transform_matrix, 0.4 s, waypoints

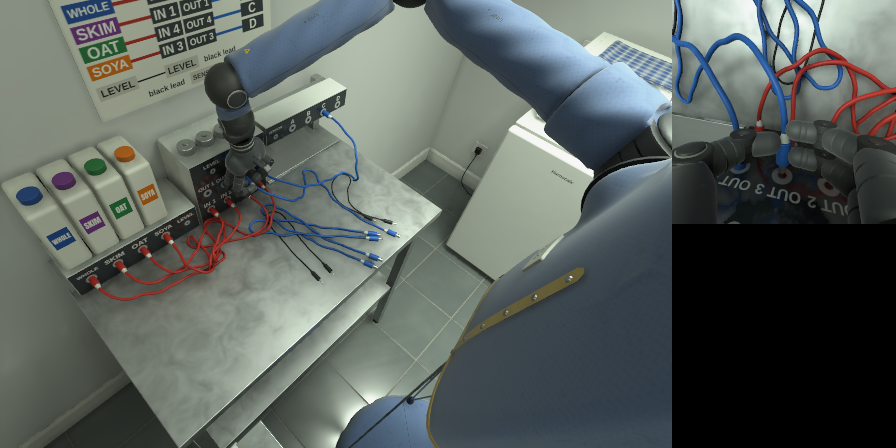R 826 -141 105, 9 -19 -98, 11 98 -18, 5, tips 0 -15 159, 15 11 160, -15 15 161. Base. Camera 244 391 898, 31 -55 -77, -80 -59 10
matrix: -0.991 0.105 0.088 0.826 0.087 0.977 -0.194 -0.141 -0.106 -0.185 -0.977 0.105; gripper: 0.005; thumb: 0.000 -0.015 0.159; index: 0.015 0.011 0.160; middle: -0.015 0.015 0.161
base: 0.000 0.000 0.000

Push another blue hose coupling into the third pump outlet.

matrix: -0.991 0.116 0.068 0.839 0.101 0.976 -0.192 -0.141 -0.089 -0.183 -0.979 0.103; gripper: 0.000; thumb: 0.000 -0.008 0.156; index: 0.015 0.008 0.158; middle: -0.015 0.008 0.158
